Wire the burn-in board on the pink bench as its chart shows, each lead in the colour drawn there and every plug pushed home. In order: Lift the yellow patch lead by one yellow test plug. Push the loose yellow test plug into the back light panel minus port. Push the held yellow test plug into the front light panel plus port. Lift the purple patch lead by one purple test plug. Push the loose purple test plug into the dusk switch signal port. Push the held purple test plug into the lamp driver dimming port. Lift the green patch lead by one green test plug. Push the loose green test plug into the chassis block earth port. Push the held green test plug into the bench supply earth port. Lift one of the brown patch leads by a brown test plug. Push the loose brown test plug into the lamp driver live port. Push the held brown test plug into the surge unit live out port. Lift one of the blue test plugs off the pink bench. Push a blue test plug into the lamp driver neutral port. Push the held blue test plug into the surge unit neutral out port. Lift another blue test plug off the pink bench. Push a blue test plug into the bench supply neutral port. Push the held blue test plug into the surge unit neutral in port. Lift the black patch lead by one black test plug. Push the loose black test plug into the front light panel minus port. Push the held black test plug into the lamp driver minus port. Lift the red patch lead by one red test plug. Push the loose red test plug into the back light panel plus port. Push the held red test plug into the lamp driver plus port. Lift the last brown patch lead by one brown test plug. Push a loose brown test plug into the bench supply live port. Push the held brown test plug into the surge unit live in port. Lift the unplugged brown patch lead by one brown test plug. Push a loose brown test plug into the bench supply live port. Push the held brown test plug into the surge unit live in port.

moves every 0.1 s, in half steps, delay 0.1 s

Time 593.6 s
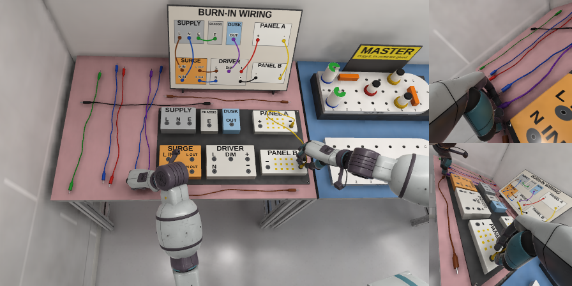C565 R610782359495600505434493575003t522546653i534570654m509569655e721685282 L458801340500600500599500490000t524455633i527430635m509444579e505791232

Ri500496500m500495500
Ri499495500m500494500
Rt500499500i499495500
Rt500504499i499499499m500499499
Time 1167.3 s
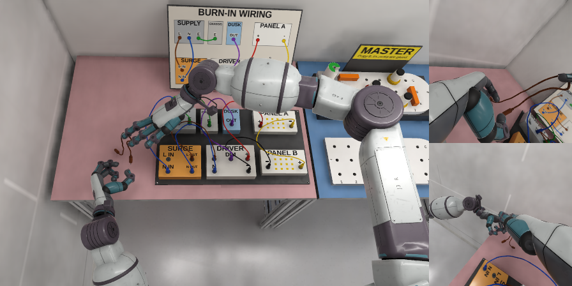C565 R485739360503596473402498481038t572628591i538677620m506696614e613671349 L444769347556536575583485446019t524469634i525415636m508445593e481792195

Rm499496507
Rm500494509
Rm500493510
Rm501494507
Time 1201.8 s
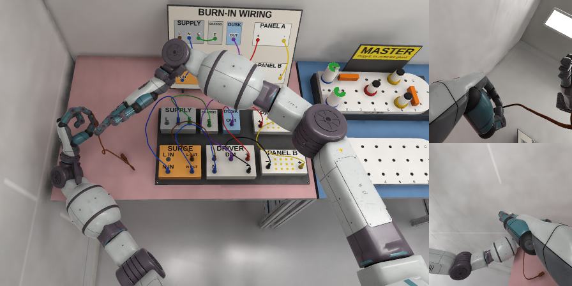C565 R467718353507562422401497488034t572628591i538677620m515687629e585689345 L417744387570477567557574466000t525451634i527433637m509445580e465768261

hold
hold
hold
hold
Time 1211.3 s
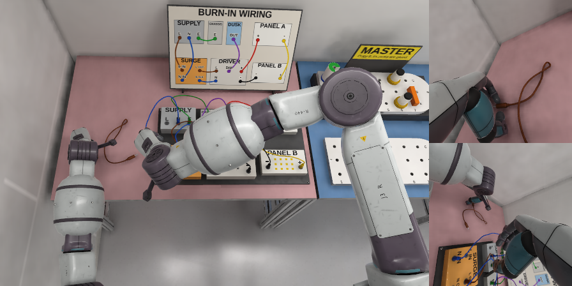C565 R479740354532587537426499567033t522531653i534584655m509585654e581638338 L403801377499600500555500416010t524464633i526420635m509446593e429753240

L497502503499546497500
L497504503501546498500
L496504500501538498500i499499501
L498504499501528498500t501497500i500501501
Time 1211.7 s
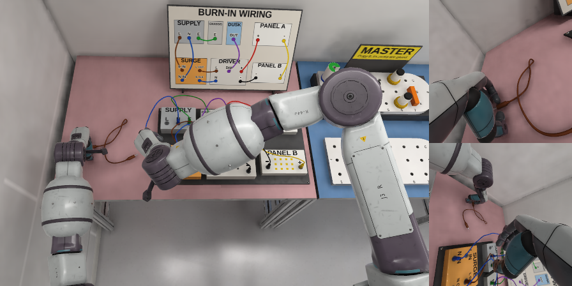C565 R479740354532587537426499567033t522531653i534584655m509585654e581638338 L402801377499600500526500403010t524464633i526421634m509446593e424749239

Lt500494500i500504501
L500504500500506500500t500495500
Lt500497500i501504501
Lt500498500i500504501
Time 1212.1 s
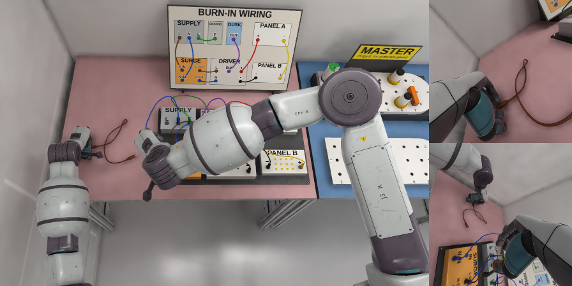C565 R479740354532587537426499567033t522531653i534584655m509585654e581638338 L402801378500600500517500401003t524459633i526424635m509446593e423747239

Lt500498500i500504501
Lt500497500i500505501
Lt500496500i500505500
Lt500500499i500501500
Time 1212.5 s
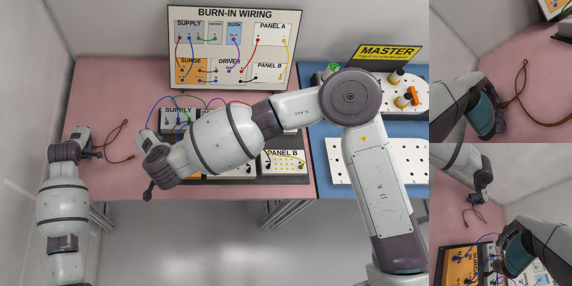C565 R479740354532587537426499567033t522531653i534584655m509585654e581638338 L402801378500600501517501401000t524457634i527428636m509446593e423747239

Lt501496497i501504497m500500498
Lt502492495i502508495m500501496
Lt502488494i502511494
Li502510495m500500496
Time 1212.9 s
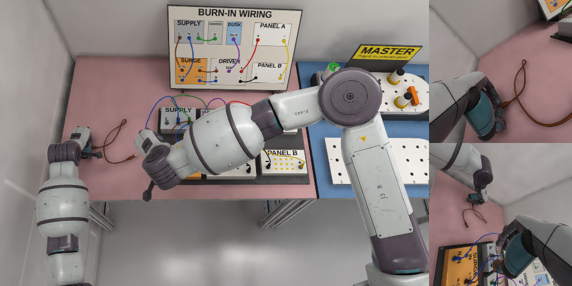C565 R479740354532587537426499567033t522531653i534584655m509585654e581638338 L402801378500600500517500401000t524455632i528430634m509446590e423747239

Lt501490496m500500496
Lm500500496
Li501511495m500500496
Lm500500496
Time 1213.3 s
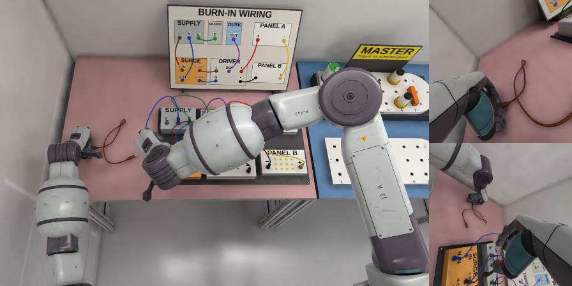C565 R479740354532587537426499567033t522531653i534584655m509585654e581638338 L402801377500600500517500401000t524454632i528429634m509446585e423747239

hold
Lm500499497
hold
hold
Lm500499498
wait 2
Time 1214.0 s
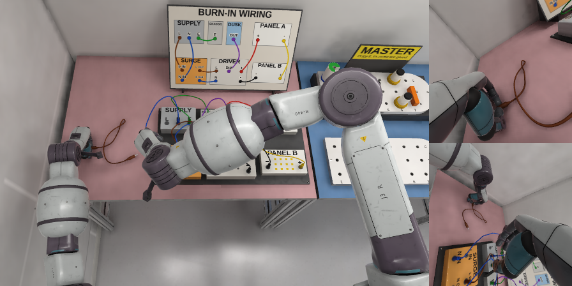C565 R479740354532587537426499567033t522531653i534584655m509585654e581638338 L402801378500600500517500401000t524454632i527430635m509445579e423747239

L498484499
L498462499
L497434501503500499500
L498420499505498498500
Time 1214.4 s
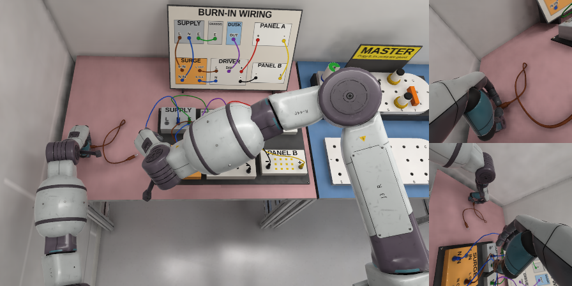C565 R478740354532587537426499567033t522531653i534584655m509585654e581638338 L402796377500600500517500401000t524454632i527430635m509444578e422746239

L497416497510498495500
L496418494515498493500
L492418493521498491500
L490418492523498489500
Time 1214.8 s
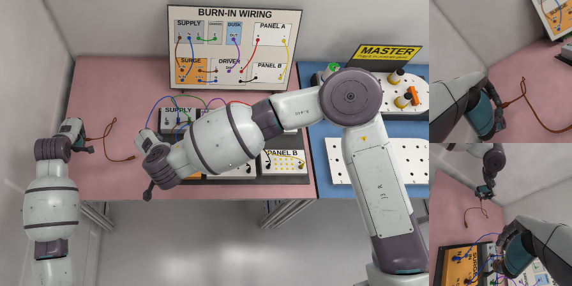C565 R479740354532587537426499567033t522531653i534584655m509585654e581638338 L401779377503600509518508402000t524454632i527430635m509444578e419743235

L488416493526498488500
L490420492528498489500
L488420491528498489500e485494460
L488420491528498489500
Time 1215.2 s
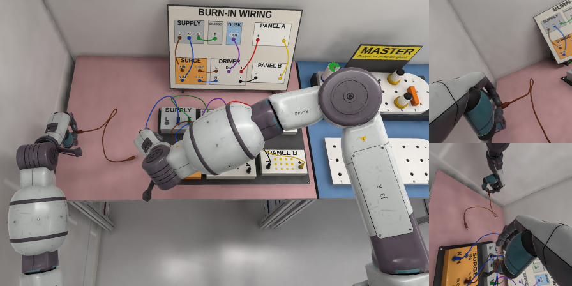C565 R479740354532587537426499567033t522531653i534584655m509585654e581638338 L399762376510596527521525405000t524454632i527430635m509444578e415742227

L488418493528498489500
L490422492528498489500
L492420493528498487500
L492420493528498487500
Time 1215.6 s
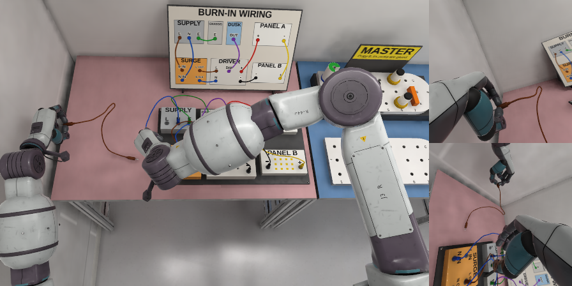C565 R479740354532587537426499567033t522531653i534584655m509585654e581638338 L397745375516588545525541412000t524454632i527430635m509444578e413741221

L489420494528498489500
L489422494528498489500
L489424494528496489500
L491430495525496490500
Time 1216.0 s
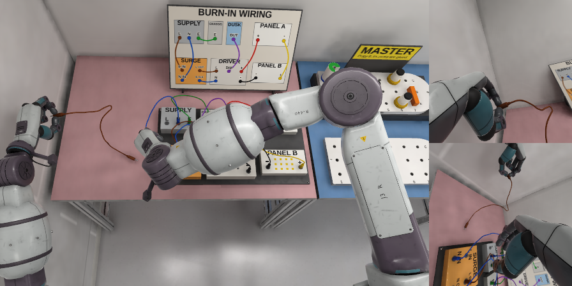C565 R479740354532587537426499567033t522531653i534584655m509585654e581638338 L396728374522576561530554422000t524454632i527430635m509444578e413742217

L493442495521498491500
L495454496517500494500
L496474499
hold
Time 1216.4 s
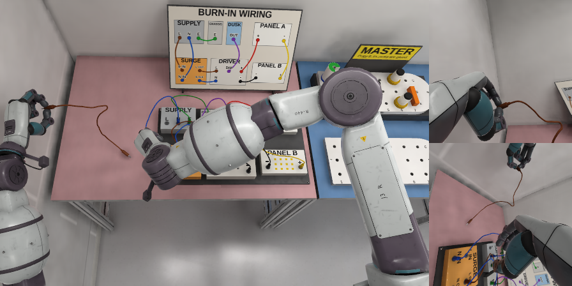C565 R479740354532587537426499567033t522531653i534584655m509585654e581638338 L395716374525566571534563430000t524454632i527430635m509444578e414744216

hold
L500500500501500498500
L500500500
hold
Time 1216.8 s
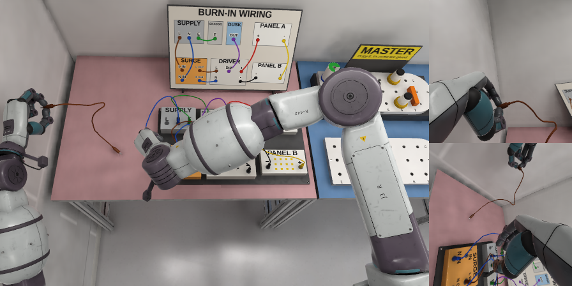C565 R479740354532587537426499567033t522531653i534584655m509585654e581638338 L394715374525565572534563430000t524454632i527430635m509444578e414744216

hold
hold
Lt503491496i502511493
hold
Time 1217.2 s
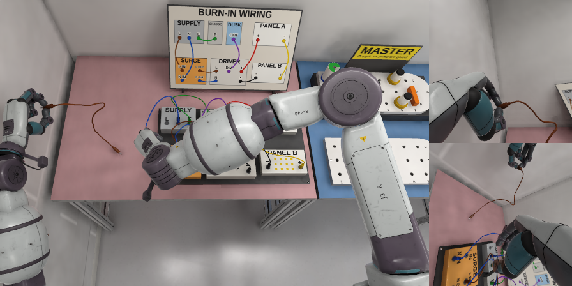C565 R479740354532587537426499567033t522531653i534584655m509585654e581638338 L394715374525565572535563430000t524454632i527430635m509444578e414744216

hold
hold
hold
hold
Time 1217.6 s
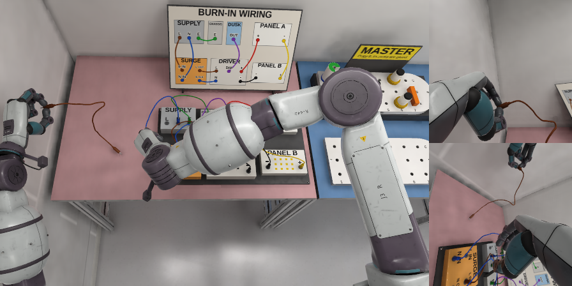C565 R479740354532587537426499567033t522531653i534584655m509585654e581638338 L394715374525565572535563430000t524454632i527430635m509444578e414744216

hold
hold
hold
hold
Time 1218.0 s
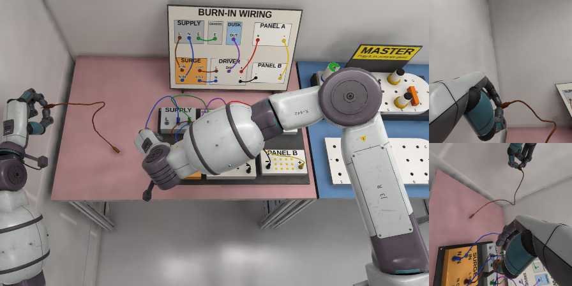C565 R479740354532587537426499567033t522531653i534584655m509585654e581638338 L394715374525565572535563430000t524454632i527430635m509444578e414744216

hold
hold
hold
hold
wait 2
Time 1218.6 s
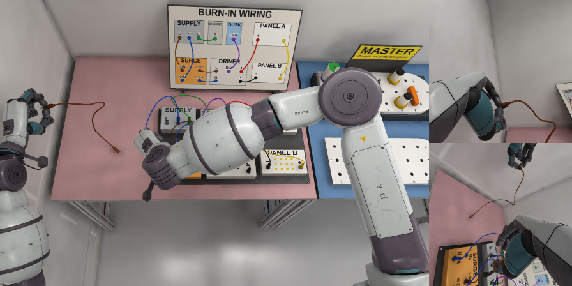C565 R479740354532587537426499567033t522531653i534584655m509585654e581638338 L394715374525565572535563430000t524454632i527430635m509444578e414744216

hold
hold
hold
R484506492 L513498500
R467514486 L525496501500502500500
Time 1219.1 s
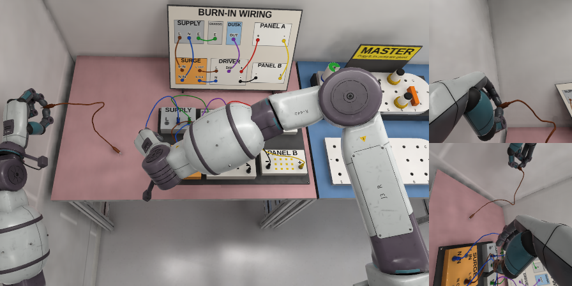C565 R478740354532587537426499567033t521531653i534584655m509585654e581638338 L395715374525565572535563430000t524454632i527430635m509444578e414744216

R448522474 L533496502
R438526473e441544493 L534494500500504500500
R432532471e446576501 L536494501500504500500
R436540476e455604507 L536496501500504500500
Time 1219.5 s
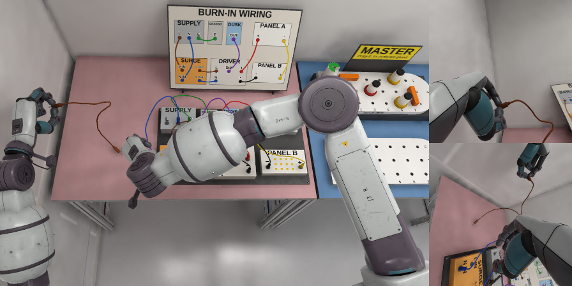C565 R468745349533587536426500567033t521531653i534584655m509585654e572643337 L401714374527565571533563430000t524454632i527430635m509444578e415745216

R442548483502500501500e462618505 L537494503500504500500
R448554491e466620500 L538492501500504500500
R453564495e472624496 L538494501500504500500
R459564502e479620494 L538496501501504498500
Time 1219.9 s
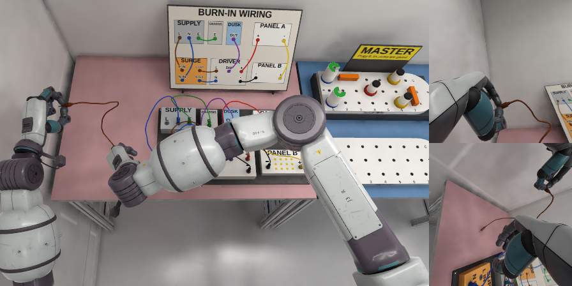C565 R456755346533587536426500568033t521531653i534584655m509585654e564666337 L409713374528565570531563429000t524454632i527430635m509444578e416746216

R469554503502500501500e486602491 L533494502500504500500
R480542503e493582491 L528498500500504500500
R490520503e498544495 L515494499
Re501518498
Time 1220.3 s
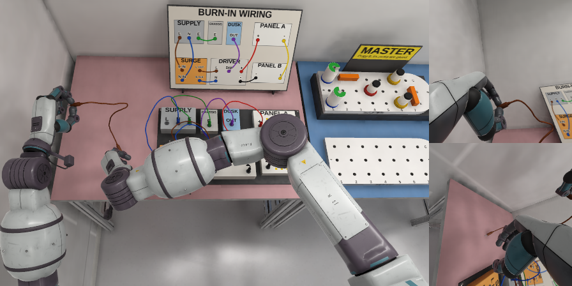C565 R450765347534587536427500568033t521531653i534584655m509585654e560687336 L415712374530565570530563428000t524454632i527430635m509444578e417748217

hold
L500500500
R500502500
Lt502491497
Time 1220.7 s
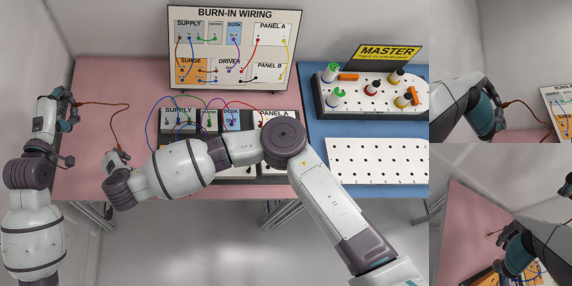C565 R450765347533587537426499568033t521531653i534584655m509585654e560689335 L416712374530565570530563428000t524454632i527430635m509444578e417748217

L500500500
L500502500
L500502500
hold
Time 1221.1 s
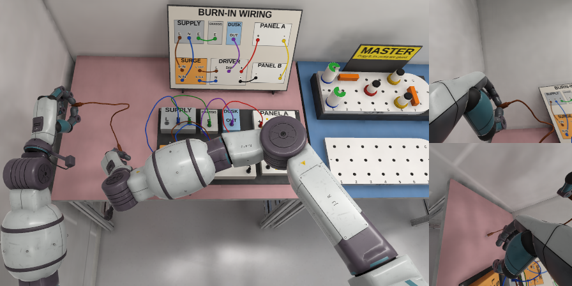C565 R450765347533587537426499568033t521531653i534584655m509585654e560689335 L416713374530565570530563428000t524455633i527430635m509444578e417748217

hold
hold
hold
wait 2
L498492493
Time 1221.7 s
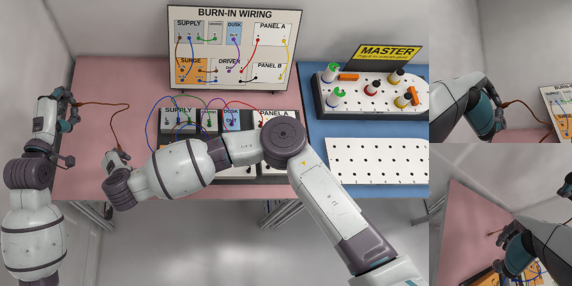C565 R450765347533587537426499568033t521531653i534584655m509585654e560689335 L416713374530565570530563428000t524455633i527430635m509444578e417748217

L497484486
L494478481
L492480480
L492478480
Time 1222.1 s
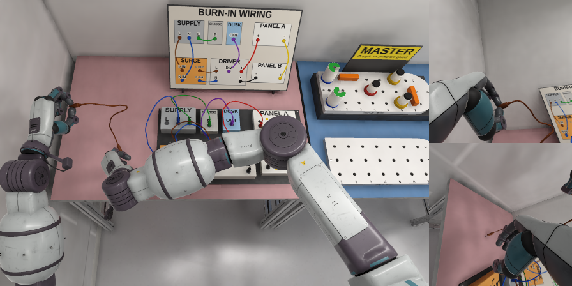C565 R450765347533587537426499568033t521531653i534584655m509585654e560689335 L415710371530565570530563428000t524455633i527430635m509444578e416747215

L492478480
L494480481
L495484483
L497488490
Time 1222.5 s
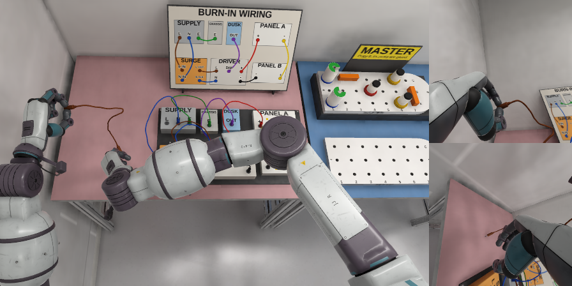C565 R450765347533587537426499568033t521531653i534584655m509585654e560689335 L414705367530565570530563428000t524455633i527430635m509444578e414745212

hold
hold
hold
hold
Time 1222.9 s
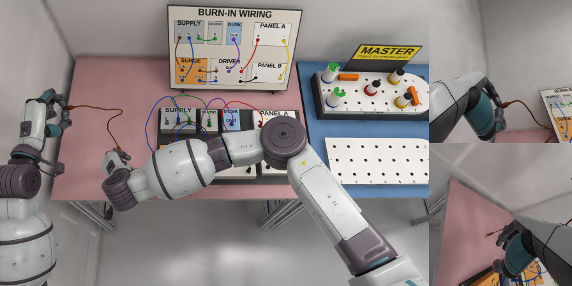C565 R450765347533587537426499568033t521531653i534584655m509585654e560689335 L413704367530565570530563428000t524455633i527430635m509444578e413744212

L500500500
hold
hold
Li503512492
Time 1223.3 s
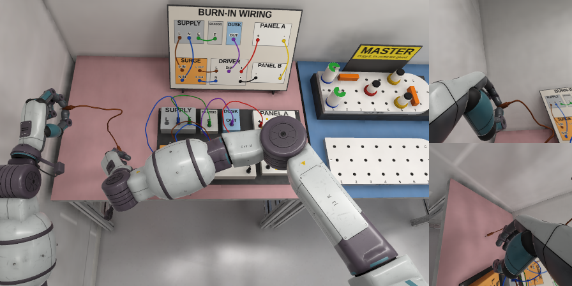C565 R450765347533587537426499568033t521531653i534584655m509585654e560689335 L413704367530565570530563428000t524455633i527430635m509444578e413744212

hold
hold
hold
hold
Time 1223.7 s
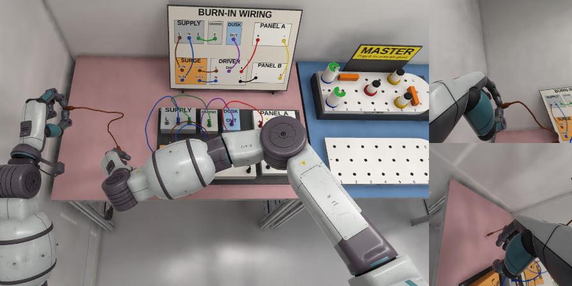C565 R450765347533587537426499568033t521531653i534584655m509585654e560689335 L413704367530565570530563428000t524455633i529430635m509444578e413744212

hold
hold
hold
hold
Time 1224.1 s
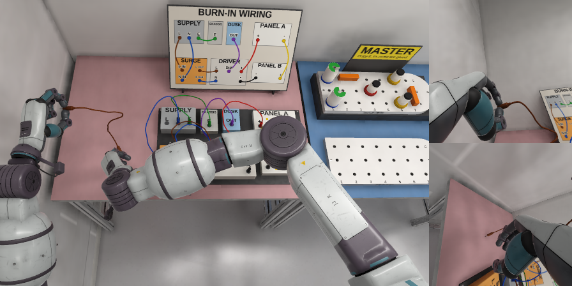C565 R450765347533587537426499568033t521531653i534584655m509585654e560689335 L413704367530565570530563428000t524455633i529430635m509444578e413744212

L502498488
L503496475t503491497
L504494467
L504494467
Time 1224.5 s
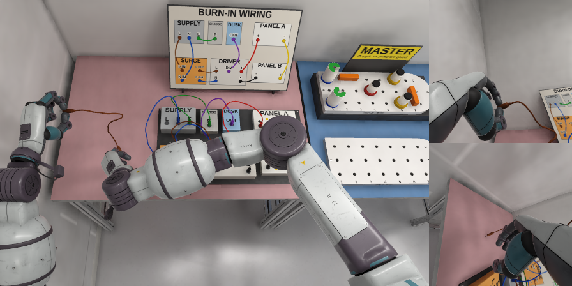C565 R450765347533587537426499568033t521531653i534584655m509585654e560689336 L414704364530565570530563428000t525455633i529430635m509444578e413744209

L504494467
L503494469
L504494472
L505496474
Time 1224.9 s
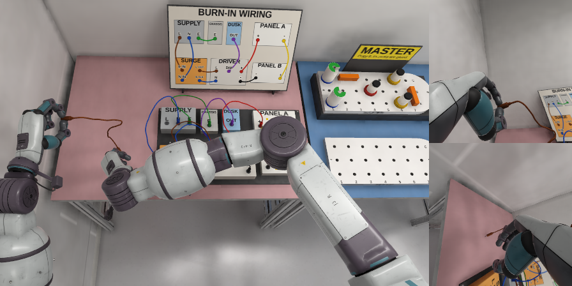C565 R450765347533587537426499568033t521531653i534584655m509585654e560689335 L414703357530565570530563428000t525455633i529430635m509444578e413743203

L502498484
hold
L500500500
hold
